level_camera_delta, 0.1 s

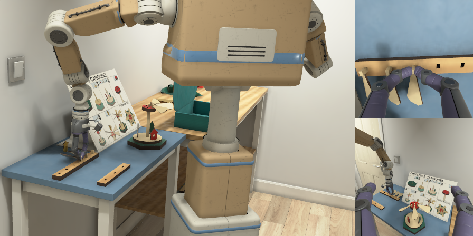R 173 215 2005, -98 7 -19, -18 2 98, 126, tips 0 -74 146, 0 74 147. L -313 631 1673, 0 100 0, -33 0 -94, 0, tips 0 8 145, 0 -8 146. Base. Camera 1467, 2 27 96, 100 -7 0

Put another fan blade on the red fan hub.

R500500500500500500500 L502483504501501500500t500477486i500535477 B500500500
